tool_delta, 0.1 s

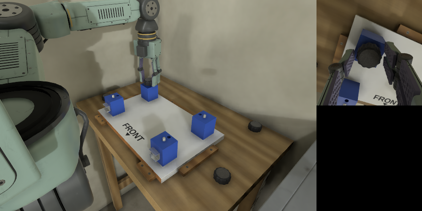R -41 308 671, 0 100 0, 87 0 -49, 49. Base. Camera 410, -1 54 84, 100 2 0

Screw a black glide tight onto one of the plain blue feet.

R500500499500500440500 B500500500
